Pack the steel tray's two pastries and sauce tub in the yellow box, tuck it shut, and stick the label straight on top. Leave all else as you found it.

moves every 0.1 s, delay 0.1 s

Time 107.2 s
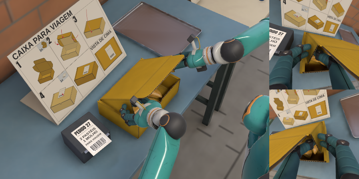C552 R530718449421555526548531582000t500502643i512516645m488522646e636693478 L499718406454555569566469569001t500500644i512485645m488478645e502704297

hold
Rt500509495m500496499 Li500501500
hold
R499500500500500500500
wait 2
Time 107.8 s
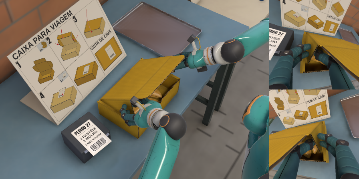C552 R530718449420555525547531582001t500502643i512517645m488522646e636693478 L498718406454555569566469569001t500499644i512484646m488479645e502704297

Lm500501500
hold
R500500500500500500500
Lt500490494
L497503498499500500500
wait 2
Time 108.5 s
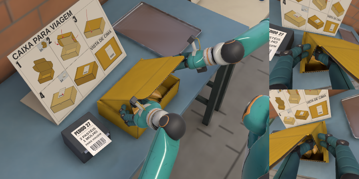C552 R530718449420555525547531583001t500502643i512517646m488523647e636694478 L498718406454555570566469568001t500499643i512484646m488478645e502704297

Rt500504498i500499500m500498500
Rt500499500i500501500m500501500
Rt500498500i500502500m500502500
Rt500497500i500503500m500503500
Rt500497500i500504500m500504500
Rt500483501i500510501m500509500
Rt500467500i500518501m500517500
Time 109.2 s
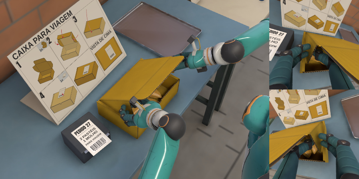C552 R530718449420555525547531583009t500497644i512521646m488526647e637693478 L498719406454555569566469568001t500498643i512483646m488478646e502704297

Rt500467501i500525501m500523500 Lt500490494i500504499m500503499
Rt500467500i500528500m500527500
Rt500475501i500525500m500524500
Rt500483500i500514499m500514499
